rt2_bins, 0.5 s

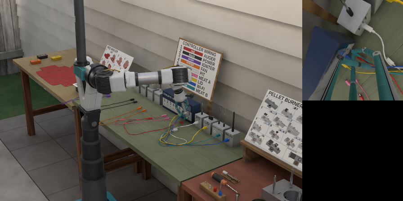R 633 -90 51, 36 3 -93, -93 -8 -36, 41, tips 0 54 154, 10 9 201, -10 8 201. Base. Camera -908 -2318 1330, 46 80 -40, 87 -50 0

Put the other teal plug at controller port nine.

0 132 128 129 128 128 128 215 128 128 128 128 128 128 128 128 128 128 128 128
